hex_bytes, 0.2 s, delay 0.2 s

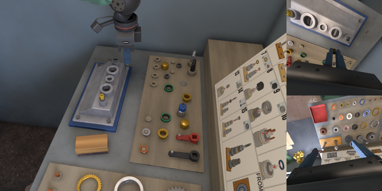R -90 201 -212, 0 100 0, 6 0 100, 110. L -42 482 575, 1 100 0, -3 0 100, 11. Base. Camera 601, 2 76 65, 100 -2 0

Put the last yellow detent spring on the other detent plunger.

8047FF7FE80080080000088E86D830800800800ECC8017FF7FD
